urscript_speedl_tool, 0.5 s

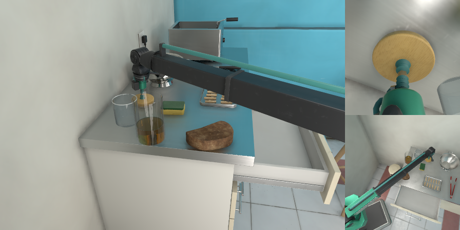R -155 504 1036, -7 100 6, 52 9 -85, 0. Camera 1440, -2 50 87, 100 4 0

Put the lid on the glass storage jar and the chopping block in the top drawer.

speedl(in_tool([-0.012, 0.014, -0.120, 0.47, -0.13, -0.01]), a=5)
rq_move(255)
